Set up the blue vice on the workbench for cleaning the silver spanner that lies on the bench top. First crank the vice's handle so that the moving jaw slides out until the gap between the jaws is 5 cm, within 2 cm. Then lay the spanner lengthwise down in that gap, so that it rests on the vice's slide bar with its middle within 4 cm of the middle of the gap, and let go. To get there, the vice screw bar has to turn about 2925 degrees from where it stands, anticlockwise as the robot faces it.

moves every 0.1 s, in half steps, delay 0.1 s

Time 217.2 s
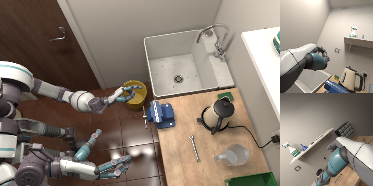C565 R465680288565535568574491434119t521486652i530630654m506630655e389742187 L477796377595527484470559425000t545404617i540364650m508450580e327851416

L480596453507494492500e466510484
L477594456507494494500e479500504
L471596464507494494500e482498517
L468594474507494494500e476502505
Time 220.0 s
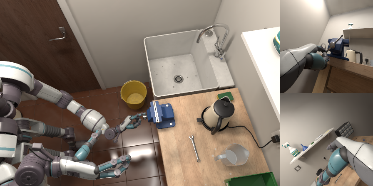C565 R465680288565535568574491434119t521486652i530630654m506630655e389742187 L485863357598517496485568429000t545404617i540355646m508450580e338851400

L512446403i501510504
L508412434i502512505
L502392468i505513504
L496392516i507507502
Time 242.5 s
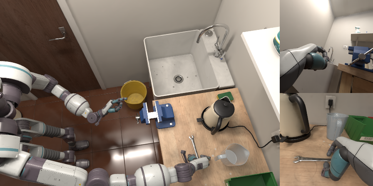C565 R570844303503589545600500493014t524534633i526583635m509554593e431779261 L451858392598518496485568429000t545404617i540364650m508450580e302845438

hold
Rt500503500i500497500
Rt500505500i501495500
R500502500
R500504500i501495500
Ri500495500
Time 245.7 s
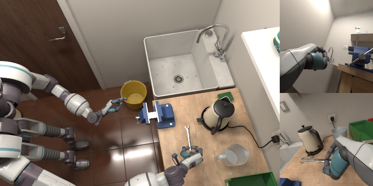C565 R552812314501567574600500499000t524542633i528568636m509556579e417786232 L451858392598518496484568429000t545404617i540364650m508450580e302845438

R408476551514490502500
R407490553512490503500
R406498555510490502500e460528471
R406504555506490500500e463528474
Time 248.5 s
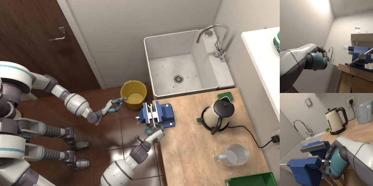C565 R503831354491554584599500511000t524542633i528568636m509556579e397809228 L451858392598518496485568429000t545404617i540364650m508450580e302845438

hold
R500500500
hold
Rt501507497i500494497
Rt500502499i500498499
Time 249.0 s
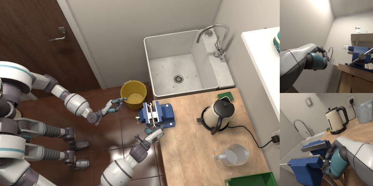C565 R503831354491554584599500511000t524542633i528568636m509556579e397809228 L451858392598518496485568429000t545404617i540364650m508450580e302845438

Rt500499500i500501500
R500498500
R500496500t500498500i500501500
R500496500t500498500i500502500
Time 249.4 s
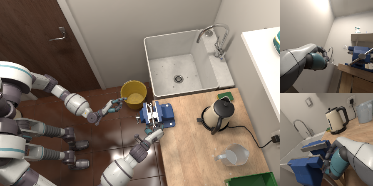C565 R503831354491554584599500511001t524541633i528569636m509556579e397809228 L451858392598518496484568429000t545404617i540364650m508450580e302845438

R501496498t500496500i500504500
R500494494t500494500i499508500m500499504
R502492490t500491502i499511500m500500507
R502490486t500490501i498512499m500500507
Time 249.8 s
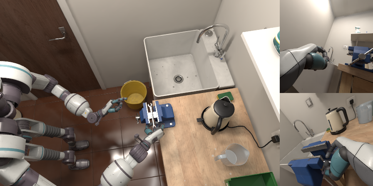C565 R503830353491554584599500511008t524536633i527575636m509555581e397808227 L451858392598518496484568429000t545404617i540364650m508450580e302845438

R502486479t500494500m500500508
R504480469t500498499m500499506
R505474461t500501499m500499505
R506462448m500500503
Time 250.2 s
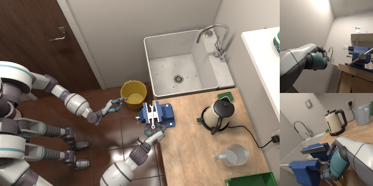C565 R504826348491554584599500511020t524529634i526585635m509555590e396805222 L451858392598518496485568429000t545404617i540364650m508450580e302845438

R506452438
R508440432
R508438434
R507440440
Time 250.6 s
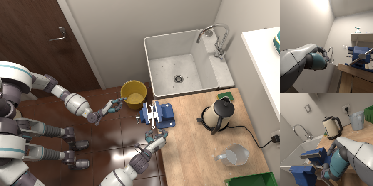C565 R505815335491554584599500511019t524530633i526585635m509555592e395797213 L451858392598518496485568429000t545404617i540364650m508450580e302845438

R505448450
R503462467
R502474479
R502488490
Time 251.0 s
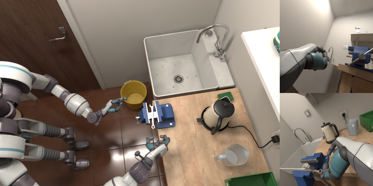C565 R506805325491554584599500511019t524530633i526585635m509555592e393792208 L451858392598518496485568429000t545404617i540364650m508450580e302845438

hold
hold
hold
hold
R500500500
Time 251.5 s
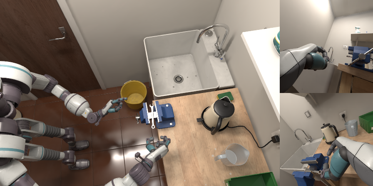C565 R506804324491554584599500511019t524530633i526585635m509555592e393792208 L451858392598518496485568429000t545404617i540364650m508450580e302846438

hold
hold
hold
hold
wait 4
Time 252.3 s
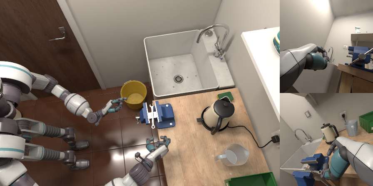C565 R506804324491554584599500511019t524530633i526585635m509555592e393792208 L451858392598518496485568429000t545404617i540364650m508450580e302845438

hold
hold
hold
hold
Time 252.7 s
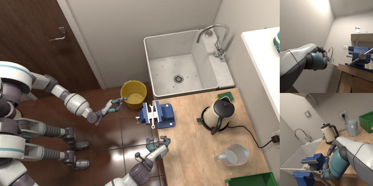C565 R506804324491554584599500511019t524530633i526585635m509555592e393792208 L451858392598518496485568429000t545404617i540364650m508450580e302845438

done
